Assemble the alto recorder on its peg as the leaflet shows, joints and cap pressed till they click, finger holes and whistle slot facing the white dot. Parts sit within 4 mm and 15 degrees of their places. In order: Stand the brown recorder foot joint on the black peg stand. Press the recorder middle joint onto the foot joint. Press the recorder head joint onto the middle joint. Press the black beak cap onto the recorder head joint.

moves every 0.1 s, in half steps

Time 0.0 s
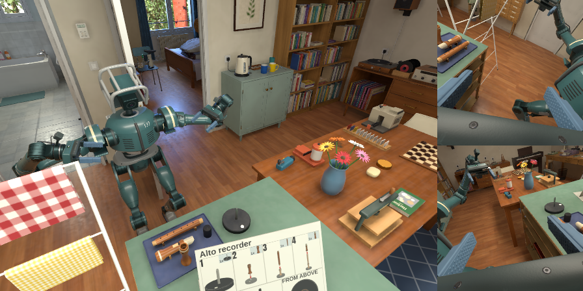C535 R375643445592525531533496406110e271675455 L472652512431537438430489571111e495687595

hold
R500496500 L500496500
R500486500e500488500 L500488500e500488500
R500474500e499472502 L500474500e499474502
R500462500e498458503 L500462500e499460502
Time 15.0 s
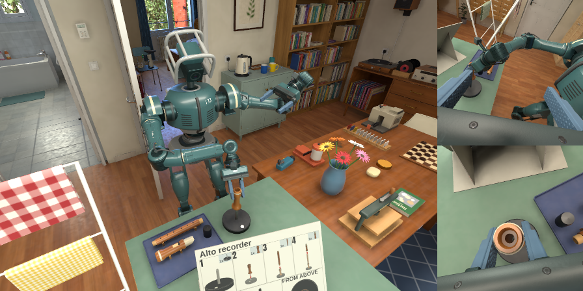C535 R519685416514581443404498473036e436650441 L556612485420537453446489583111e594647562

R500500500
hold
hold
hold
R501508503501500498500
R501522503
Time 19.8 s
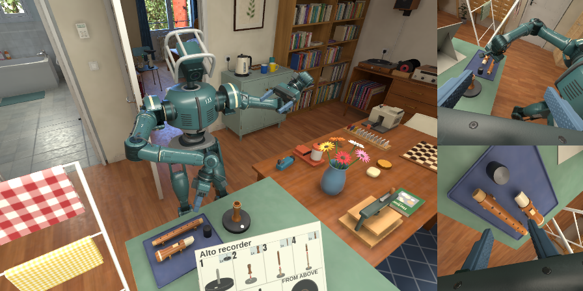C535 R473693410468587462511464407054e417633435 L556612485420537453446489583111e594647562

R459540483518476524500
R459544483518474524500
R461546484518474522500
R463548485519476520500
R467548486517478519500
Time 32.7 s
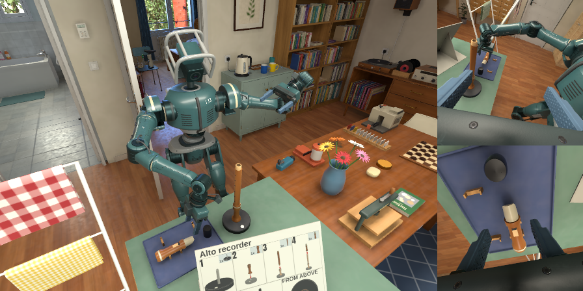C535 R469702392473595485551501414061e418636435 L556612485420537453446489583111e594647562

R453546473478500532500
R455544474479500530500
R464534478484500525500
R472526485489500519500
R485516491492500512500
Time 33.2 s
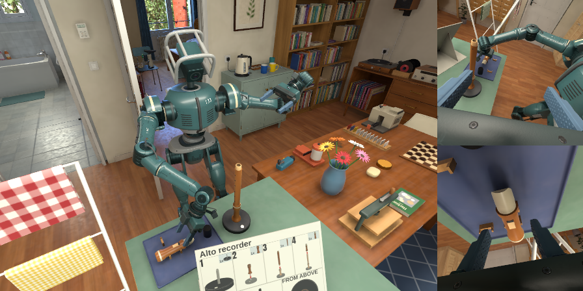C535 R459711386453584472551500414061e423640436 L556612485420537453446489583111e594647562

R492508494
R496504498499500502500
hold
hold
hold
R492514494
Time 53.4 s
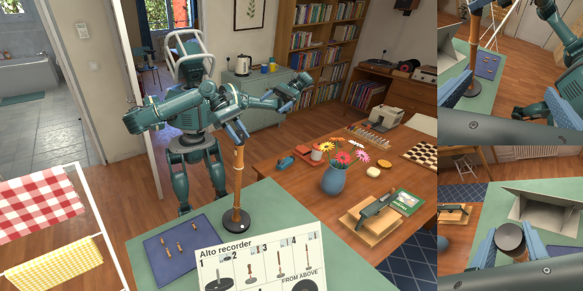C535 R521612416554564446429499429038e422605441 L556613485420537453446490583111e594647562

R502492501
R499490502
R499494502
hold
hold
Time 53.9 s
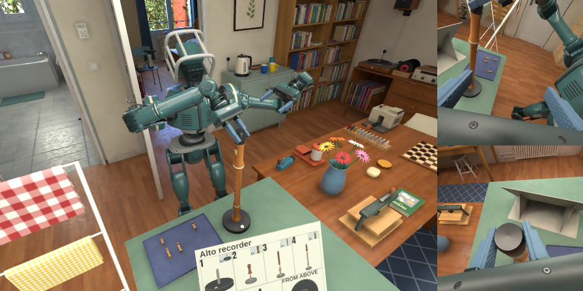C535 R521611416554564446429500429038e422604441 L556612485420537453446489583111e594647562

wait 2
R499502502
R499506502500494500500
R501506503500482500500
R503502504500470500500
R505500504500462500500
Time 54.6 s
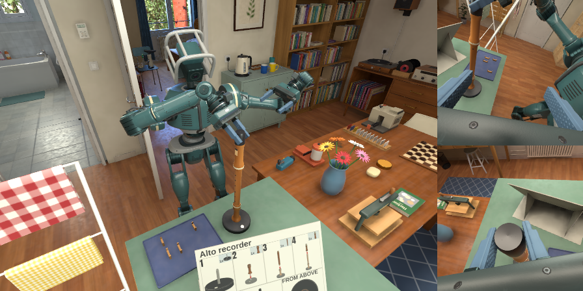C535 R522612416562564455441499419038e419606440 L556612485420537453446489583111e594647562

R503500504500460500500
R502498505500460500500
R502500505500460500500
R502500505500462500500
R502500505500462500500
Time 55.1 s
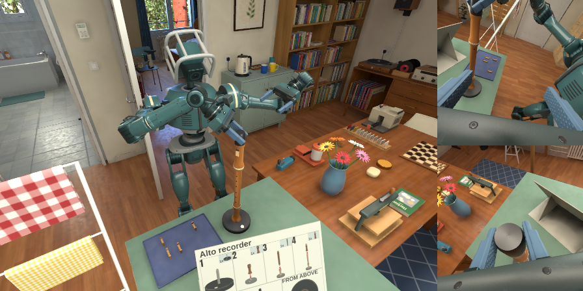C535 R523612418574565480474499403038e417613438 L556612485420537453446489583111e594647562

R501498507500460500500
R501498507500460500500
R501500507500460500500
R499500506500460500500
R499500506500460500500
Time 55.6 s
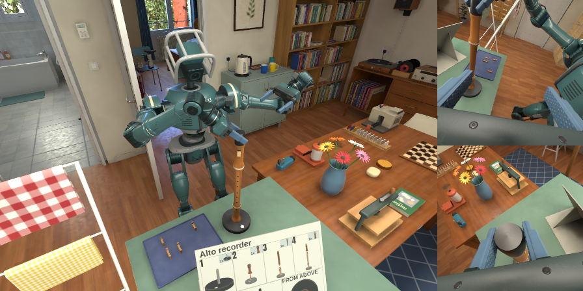C535 R523613419576565508511500401038e421617437 L556612485420537453446489583111e594647562

R499498506500460500500
R499498506500462500500
R499500506500462500500
R497500507500460500500
R497498505500462500500
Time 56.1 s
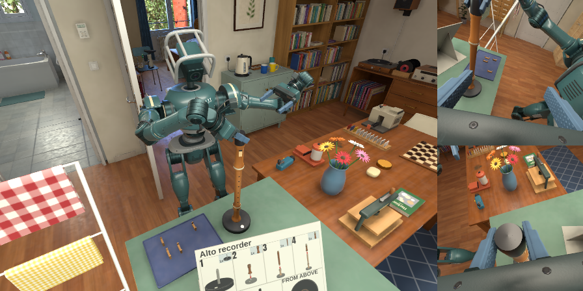C535 R522613421568565535546500411038e432616439 L556612485420537453446489583111e594647562

R498498504500468500500
R498500504500474500500
R498500504500484500500
R499498502500492500500
hold
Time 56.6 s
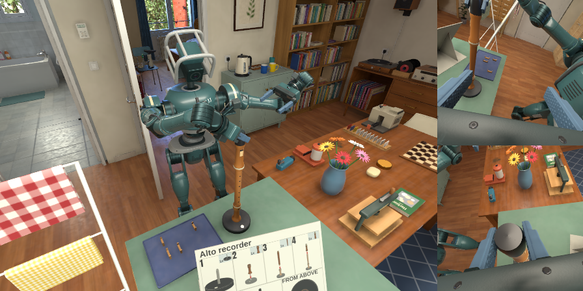C535 R522612421561565546560500420038e442611444 L556612485420537453446489583111e594647562

hold
R500500500
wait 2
R499500502
R498500504
hold
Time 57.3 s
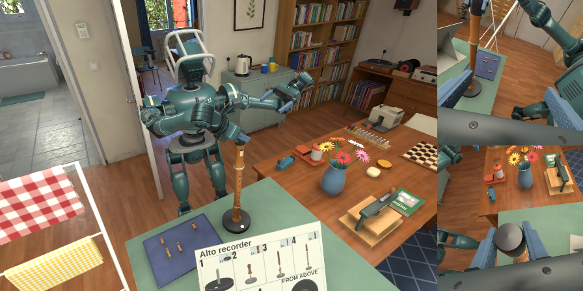C535 R522613422561565546560500420038e441611444 L556612485420537453446489583111e594647562

R497498501500500500521
hold
hold
hold
R498500499
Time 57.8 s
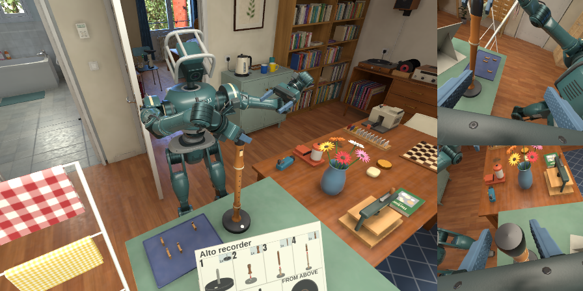C535 R522612422561565546560500420059e441611444 L556612485420537453446489583111e594647562

R488488492
R475474484500500500540
R459462483500500500540
R446458488500500500540
R438460504500500500538
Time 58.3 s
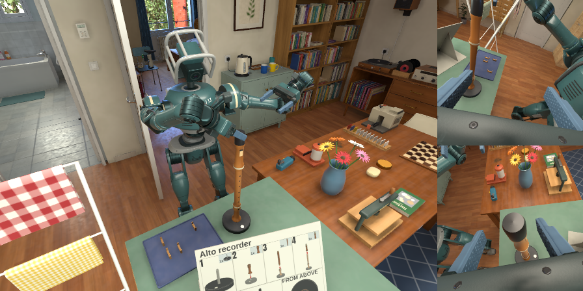C535 R513605419561565546560500420082e439606445 L556612485420537453446489583111e594647562

R435466520
R432472532
R428472541
R429472544
R441478536
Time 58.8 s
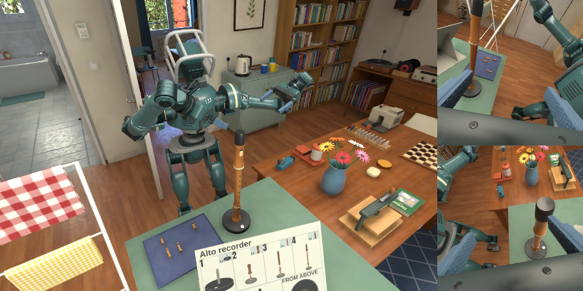C535 R495597427561565545560500420110e419611438 L556612485420537453446489583111e594647562

R457484526
R478492514
R490496506
R496498503
hold
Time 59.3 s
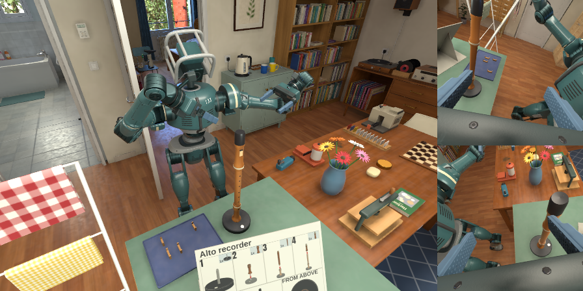C535 R489594431561565546560500420110e413612438 L556612485420537453446489583111e594647562

hold
hold
hold
hold
hold
